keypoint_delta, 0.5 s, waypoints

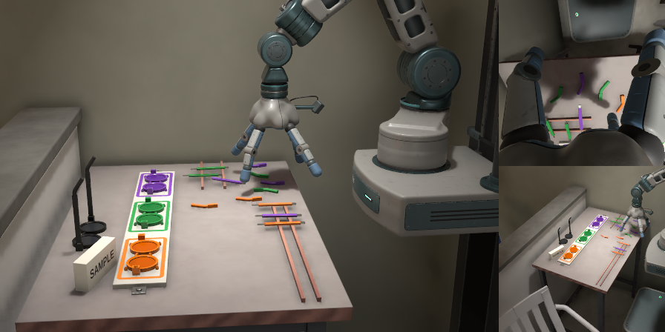R 54 449 1391, 0 100 0, -69 0 -73, 160, tips 0 -93 158, 121 0 141, 0 93 158, -119 0 143. Base. Camera 494, 0 31 95, 100 0 0

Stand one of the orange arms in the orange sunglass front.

R503481461479500478521500523t500521499i503500498m500480499r496500496 B500500500
